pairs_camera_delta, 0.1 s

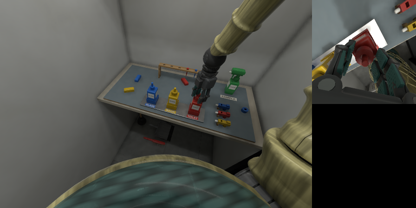R 240 -42 672, 0 65 76, 36 71 -61, 47. Camera 644, 0 -65 -76

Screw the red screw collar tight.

position x=+1 y=+1 z=+0 rotation rx=-0.5 ry=-18.2 rz=-21.3
